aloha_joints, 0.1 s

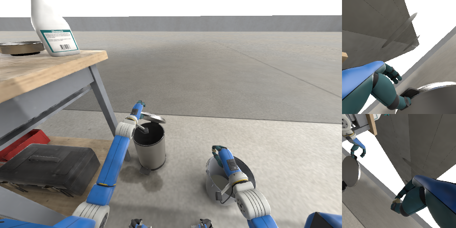R joints -27 17 -7 135 7 -14 7, 470 -210 519, 81 12 -57, 56 9 82, 2, tips 16 35 124, 16 59 125, 7 45 63. L joints 22 10 -4 99 -2 -31 14, 728 177 571, 78 -7 -62, -62 5 -78, 50, tips 15 -14 124, 21 -79 125, 4 -80 125. Torso joints 189. Base. Head 0 37. Camera 138 0 994, 80 0 -61, 0 -100 0
[0.376, 0.178, -0.067, 1.724, -0.040, -0.539, 0.249, 0.52, 0.015, -0.014, 0.124, 0.021, -0.079, 0.125, 0.004, -0.080, 0.125, -0.466, 0.298, -0.124, 2.359, 0.117, -0.248, 0.122, 0.02, 0.016, 0.035, 0.124, 0.016, 0.059, 0.125, 0.007, 0.045, 0.063, 0.189, 0.000, 0.000, 0.000, 0.000, 0.649]

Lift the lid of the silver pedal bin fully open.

[0.571, 0.228, -0.106, 1.569, -0.063, -0.622, 0.346, 0.49, 0.015, -0.016, 0.124, 0.021, -0.079, 0.125, 0.004, -0.079, 0.125, -0.465, 0.298, -0.124, 2.359, 0.118, -0.248, 0.123, 0.01, 0.018, 0.048, 0.120, 0.018, 0.046, 0.121, 0.007, 0.045, 0.063, 0.189, 0.000, 0.000, 0.000, 0.001, 0.649]
